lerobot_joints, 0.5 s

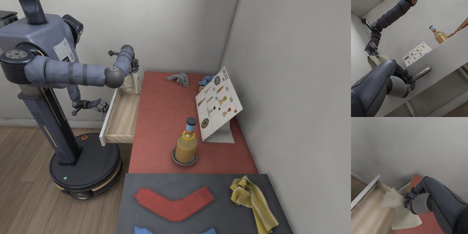R joints 79 -9 -93 84 78 -51 2, 369 260 915, 1 -1 -100, -4 100 -1, 0, tips 17 37 125, 21 51 126, 5 49 127, -12 47 121, -28 49 110. L joints -34 22 -48 83 -137 -70 142, 212 107 680, 84 -12 -52, -52 7 -85, 0, tips 16 -40 123, 22 -50 125, 4 -40 121, -11 -44 120, -28 -48 109. Torso joints 689. Base. Camera 626 -849 1572, 6 72 -69, 100 0 8
{"right_j1.pos": 79.2, "right_j2.pos": -9.0, "right_j3.pos": -93.1, "right_j4.pos": 84.3, "right_j5.pos": 77.9, "right_j6.pos": -50.9, "right_j7.pos": 2.2, "right_grip.pos": 0, "right_thumb_x.pos": 16.7, "right_thumb_y.pos": 37.1, "right_thumb_z.pos": 125.1, "right_index_x.pos": 21.3, "right_index_y.pos": 50.6, "right_index_z.pos": 125.8, "right_middle_x.pos": 4.7, "right_middle_y.pos": 49.4, "right_middle_z.pos": 126.7, "right_ring_x.pos": -12.3, "right_ring_y.pos": 47.3, "right_ring_z.pos": 121.2, "right_little_x.pos": -28.1, "right_little_y.pos": 49.0, "right_little_z.pos": 109.6, "left_j1.pos": -34.5, "left_j2.pos": 22.3, "left_j3.pos": -47.6, "left_j4.pos": 82.7, "left_j5.pos": -137.2, "left_j6.pos": -70.1, "left_j7.pos": 142.1, "left_grip.pos": 0, "left_thumb_x.pos": 16.5, "left_thumb_y.pos": -40.5, "left_thumb_z.pos": 123.5, "left_index_x.pos": 21.8, "left_index_y.pos": -50.1, "left_index_z.pos": 125.4, "left_middle_x.pos": 4.3, "left_middle_y.pos": -40.3, "left_middle_z.pos": 121.5, "left_ring_x.pos": -11.5, "left_ring_y.pos": -44.0, "left_ring_z.pos": 119.8, "left_little_x.pos": -27.6, "left_little_y.pos": -47.8, "left_little_z.pos": 108.7, "t1.pos": 689.0, "forward.pos": 0.0, "left.pos": 0.0, "turn_left.pos": 0.0}

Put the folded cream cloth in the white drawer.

{"right_j1.pos": 73.0, "right_j2.pos": -13.7, "right_j3.pos": -93.3, "right_j4.pos": 80.1, "right_j5.pos": 71.2, "right_j6.pos": -51.1, "right_j7.pos": 3.3, "right_grip.pos": 0, "right_thumb_x.pos": 16.5, "right_thumb_y.pos": 55.3, "right_thumb_z.pos": 118.3, "right_index_x.pos": 20.1, "right_index_y.pos": 40.7, "right_index_z.pos": 122.3, "right_middle_x.pos": 4.9, "right_middle_y.pos": 42.7, "right_middle_z.pos": 123.2, "right_ring_x.pos": -12.3, "right_ring_y.pos": 48.1, "right_ring_z.pos": 121.1, "right_little_x.pos": -28.0, "right_little_y.pos": 49.0, "right_little_z.pos": 109.6, "left_j1.pos": -35.1, "left_j2.pos": 22.4, "left_j3.pos": -47.5, "left_j4.pos": 83.5, "left_j5.pos": -137.0, "left_j6.pos": -69.8, "left_j7.pos": 141.6, "left_grip.pos": 0, "left_thumb_x.pos": 20.5, "left_thumb_y.pos": -70.8, "left_thumb_z.pos": 108.5, "left_index_x.pos": 19.6, "left_index_y.pos": -36.5, "left_index_z.pos": 119.4, "left_middle_x.pos": 4.4, "left_middle_y.pos": -39.2, "left_middle_z.pos": 120.8, "left_ring_x.pos": -11.7, "left_ring_y.pos": -43.3, "left_ring_z.pos": 120.0, "left_little_x.pos": -25.6, "left_little_y.pos": -44.8, "left_little_z.pos": 106.7, "t1.pos": 689.1, "forward.pos": -0.1, "left.pos": 0.0, "turn_left.pos": 0.0}
